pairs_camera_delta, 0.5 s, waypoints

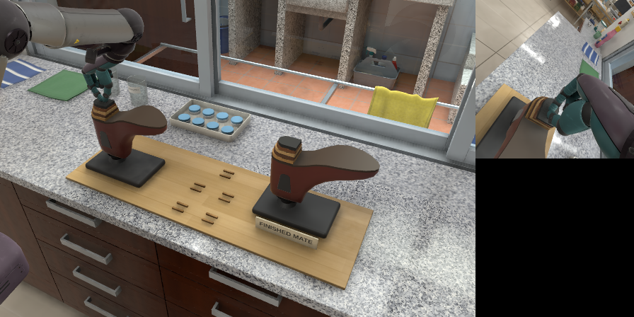R -359 -162 1117, 2 79 61, -90 -26 36, 0, tips 15 40 122, 17 51 122, 6 44 69, -10 40 61, -21 40 55. Base. Camera 785, 0 -79 -61

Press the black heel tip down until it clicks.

position x=-7 y=-5 z=-4 rotation rx=-0.2 ry=-0.6 rz=+0.6 grip=+59 thumb thumb_x=+1 thumb_y=-49 thumb_z=+0 index index_x=-3 index_y=+51 index_z=-1 middle middle_x=+0 middle_y=+0 middle_z=+5 ring ring_x=+0 ring_y=+0 ring_z=+4 little little_x=+0 little_y=-1 little_z=+3 | base forward=+0 left=+0 turn_left=+0.1
